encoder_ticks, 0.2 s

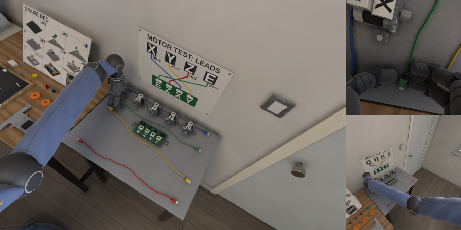R joints 40 -6 -10 52 33 -93 151, 962 -114 4, -1 0 -100, -99 -13 1, 21, tips 0 -23 158, 15 21 160, -15 21 160. Torso joints 943. Base. Camera 493 -522 838, 54 12 -83, 43 -89 15
2501,1975,1933,2635,2423,995,3768,21,0,-23,158,15,21,160,-15,21,160,943,0,0,2048

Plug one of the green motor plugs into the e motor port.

2500,1974,1933,2635,2424,996,3769,22,0,-23,159,15,21,160,-15,21,160,943,0,0,2048
